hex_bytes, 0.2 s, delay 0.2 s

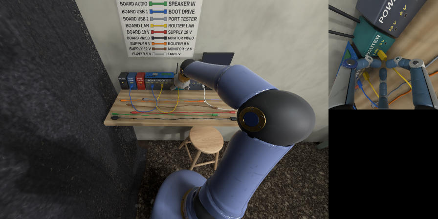R 91 375 611, -4 73 68, 6 68 -73, 12, tips 0 -14 133, 12 8 132, -13 7 132. Base. Head 0 44. Camera 440, 0 69 72, 100 0 0

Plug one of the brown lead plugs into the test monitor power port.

86A84774971782CABBE16800800800800800800800800800800800800800800
